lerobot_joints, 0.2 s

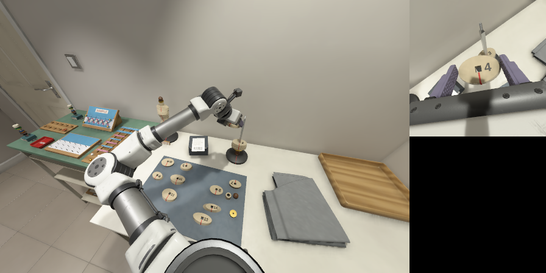R joints -62 88 68 117 100 69 -25, 791 -33 303, 61 -36 -71, -51 -86 0, 77. Torso joints 651. Base. Head 9 40. Camera 254 13 652, 75 12 -65, 15 -99 0
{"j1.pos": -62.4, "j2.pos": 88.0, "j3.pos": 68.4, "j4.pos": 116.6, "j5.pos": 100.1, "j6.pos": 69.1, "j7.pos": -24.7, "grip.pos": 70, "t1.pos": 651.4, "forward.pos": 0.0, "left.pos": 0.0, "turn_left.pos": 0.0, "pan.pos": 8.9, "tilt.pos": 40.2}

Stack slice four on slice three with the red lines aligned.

{"j1.pos": -55.8, "j2.pos": 94.0, "j3.pos": 67.7, "j4.pos": 112.1, "j5.pos": 104.0, "j6.pos": 71.6, "j7.pos": -36.4, "grip.pos": 61, "t1.pos": 651.3, "forward.pos": -0.2, "left.pos": 0.2, "turn_left.pos": 0.0, "pan.pos": 8.9, "tilt.pos": 40.2}
